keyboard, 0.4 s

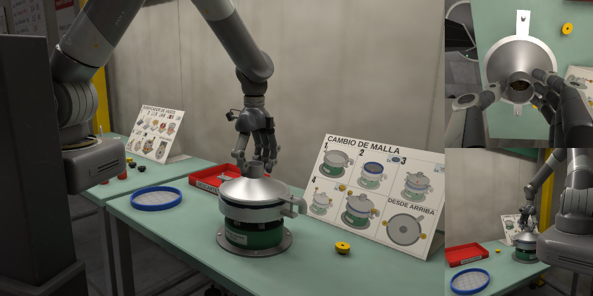R 86 310 977, 0 100 0, 72 0 69, 53, tips 0 -37 176, 30 34 178, 0 39 179, -30 34 178. Base. Camera 542, 0 25 97, 100 2 0

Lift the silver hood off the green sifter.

> x17 thumb 0 27 -9 index 0 -14 -3 middle 0 -16 -2 ring 0 -15 -3
